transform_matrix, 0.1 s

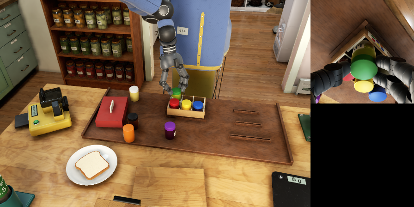R 566 -16 976, 23 20 -95, -71 70 -2, 36, tips 0 -29 176, 15 30 178, -15 29 178. Base. Camera 1587 163 1714, -76 -21 -62, -24 97 -3
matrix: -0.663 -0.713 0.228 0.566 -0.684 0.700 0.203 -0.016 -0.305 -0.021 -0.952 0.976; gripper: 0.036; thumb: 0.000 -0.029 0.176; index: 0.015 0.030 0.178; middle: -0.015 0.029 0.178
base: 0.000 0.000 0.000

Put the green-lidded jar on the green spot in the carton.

matrix: -0.663 -0.714 0.227 0.564 -0.684 0.700 0.204 -0.015 -0.304 -0.020 -0.952 0.958; gripper: 0.022; thumb: 0.000 -0.018 0.173; index: 0.015 0.021 0.176; middle: -0.015 0.021 0.176
